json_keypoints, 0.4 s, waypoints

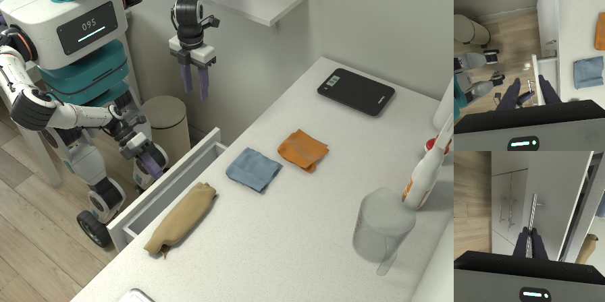R 496 -101 800, 75 3 -67, 66 3 75, 12. L 501 80 1050, 0 0 -100, 100 4 0, 50. Base. Camera 1202 -589 1837, -45 51 -74, 77 64 -3
{"right": {"points": [406.6, -104.9, 880.2, 485.6, -101.8, 788.5, 506.7, -101.0, 812.3]}, "left": {"points": [500.4, 80.6, 1169.8, 535.5, 81.6, 1049.8, 465.5, 79.0, 1049.7]}, "base": [0.0, 0.0, 0.000]}

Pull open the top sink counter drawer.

{"right": {"points": [390.4, -106.6, 883.8, 469.7, -103.1, 793.3, 483.7, -102.6, 807.8]}, "left": {"points": [500.1, 81.1, 1168.7, 535.3, 82.1, 1048.7, 465.3, 79.4, 1048.7]}}
